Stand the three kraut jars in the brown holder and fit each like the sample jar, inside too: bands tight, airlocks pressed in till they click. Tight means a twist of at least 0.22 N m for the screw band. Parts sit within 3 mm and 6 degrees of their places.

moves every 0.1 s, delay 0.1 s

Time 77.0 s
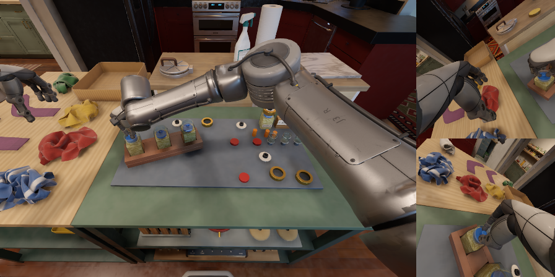C546 R427614364500600501416499554003t516536634i517563635m507547575r489544567e532540330 L381574352500600500510500400078t511496634i525403636m507402635r489402631e348563255 E500546

R502499499t499502499
R503499499t499502499
Rt499502499
Rt499502500
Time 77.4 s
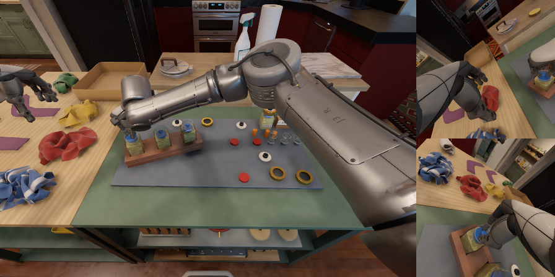C546 R427614364500600501416499554002t516537634i517563635m507547576r489544567e533540330 L381574352500600500510500400078t511496634i525403636m507402635r489402631e348563255 E500546

Rt499502500
Rt499502500
Rt499501500i500499500
Rt500500499i500499500
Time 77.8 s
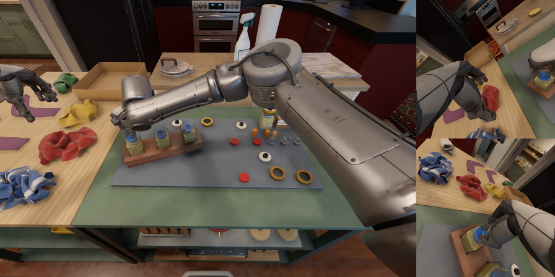C546 R427614364500600501416499554002t516537634i517563635m507547576r489544567e533540330 L381574352500600500510500400078t511496634i525403636m507402635r489402631e348563255 E500546

Rt500499500i500501500
R501499498t500498500
Ri500501500
Rt500497500i500502500
